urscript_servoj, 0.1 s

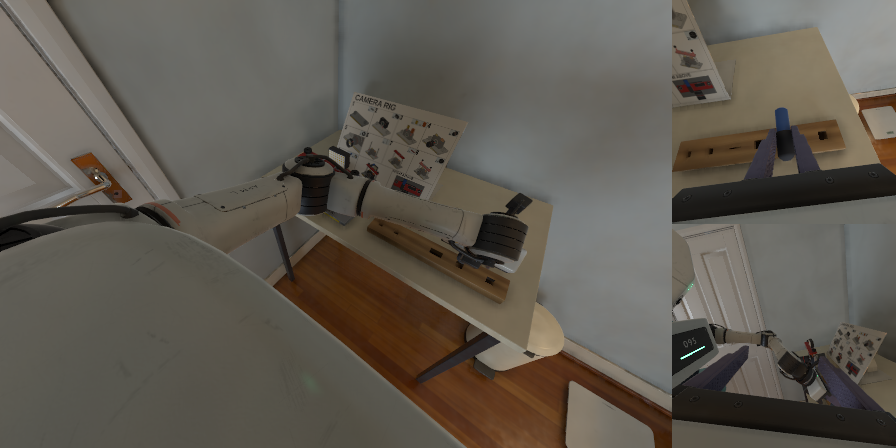R joints 32 40 1 101 -54 86 -29, 434 -166 1195, 2 100 -7, 94 -4 -34, 128. L joints 71 10 -87 85 -145 80 79, 596 -8 900, 61 1 -79, 0 -100 0, 27. Torso joints 395. Base. Head 38 48. Camera 132 48 1362, 53 41 -74, 62 -79 0
servoj([0.5583, 0.7064, 0.0150, 1.7571, -0.9364, 1.4924, -0.5030]) # right
rq_move(0) # right
servoj([1.2442, 0.1740, -1.5192, 1.4868, -2.5364, 1.3918, 1.3838]) # left
rq_move(200) # left
set_torso([0.395])
set_base([0.000, 0.000, 0.0000])
set_head([0.6645, 0.8361])

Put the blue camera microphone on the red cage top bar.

servoj([1.2809, 0.2876, -1.5093, 1.5998, -2.4898, 1.3981, 1.3620]) # left
rq_move(220) # left
set_base([0.000, 0.000, -0.0003])
